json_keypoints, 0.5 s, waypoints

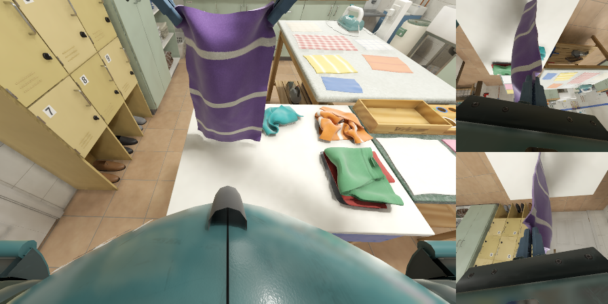R 544 -97 1239, 21 56 -80, -97 2 -25, 4. L 550 110 1235, 18 -57 -80, 97 -4 25, 3. Base. Head 0 52. Camera 105 0 1332, 62 0 -78, 0 -100 0
{"right": {"points": [518.1, -164.1, 1334.6, 555.5, -97.0, 1241.6, 532.0, -96.5, 1235.7]}, "left": {"points": [527.8, 178.8, 1330.9, 560.8, 109.7, 1237.8, 538.5, 110.6, 1232.1]}, "base": [0.0, 0.0, 0.000], "head": [-0.001, 0.901]}

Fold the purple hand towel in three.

{"right": {"points": [550.4, -156.1, 1330.9, 602.8, -105.2, 1235.1, 584.3, -104.7, 1227.4]}, "left": {"points": [560.3, 168.0, 1328.0, 610.5, 114.1, 1232.7, 592.1, 114.7, 1224.8]}, "base": [-0.1, -0.2, 0.000]}
